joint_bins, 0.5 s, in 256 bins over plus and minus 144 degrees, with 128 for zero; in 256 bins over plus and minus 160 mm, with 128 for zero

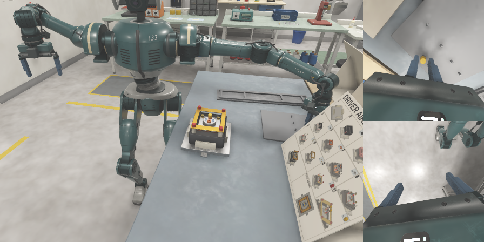R joints 41 115 -20 132 -60 94 -161, 250 -379 235, 0 0 -100, -18 98 0, 110. L joints 72 86 -86 44 -80 79 -106, 294 752 34, 1 -1 -100, -88 -47 -1, 24. Torso joints 380. Base. Camera 1126 229 604, -83 -3 -56, -5 100 1

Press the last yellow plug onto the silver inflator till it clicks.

128 128 128 128 128 128 128 255 128 128 128 128 128 128 128 56 128 128 128 128
